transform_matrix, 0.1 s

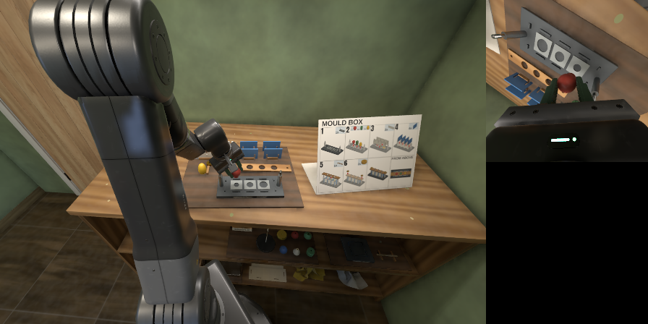R 358 -327 960, 5 -38 -92, 5 93 -37, 35. Base. Head -34 42. Camera -101 -48 1489, 61 -42 -67, -57 -82 0
matrix: -0.997 0.049 0.052 0.358 0.026 0.926 -0.377 -0.327 -0.066 -0.374 -0.925 0.960; gripper: 0.035
base: 0.000 0.000 0.000
head: -0.601 0.731

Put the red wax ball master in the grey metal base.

matrix: -0.997 0.053 0.057 0.358 0.028 0.924 -0.381 -0.326 -0.073 -0.378 -0.923 0.929; gripper: 0.032
